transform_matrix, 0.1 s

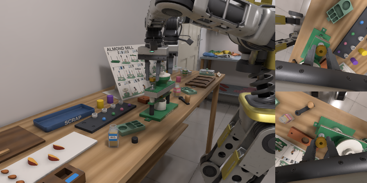R 352 -43 996, 0 0 -100, -32 95 0, 28. L 396 116 996, 0 1 -100, 100 -1 0, 29. Base. Camera 231 891 1193, 27 -91 -31, -96 -28 0
right matrix: -0.947 -0.321 -0.003 0.352 -0.321 0.947 0.002 -0.043 0.002 0.003 -1.000 0.996; gripper: 0.028
left matrix: 0.011 1.000 -0.001 0.396 1.000 -0.011 0.007 0.116 0.007 -0.001 -1.000 0.996; gripper: 0.029
base: 0.000 0.000 0.000

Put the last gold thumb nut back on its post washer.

right matrix: -0.940 -0.342 -0.002 0.352 -0.342 0.940 0.000 -0.041 0.002 0.001 -1.000 0.992; gripper: 0.019
left matrix: 0.010 1.000 0.000 0.395 1.000 -0.010 0.000 0.113 0.000 0.000 -1.000 0.993; gripper: 0.019
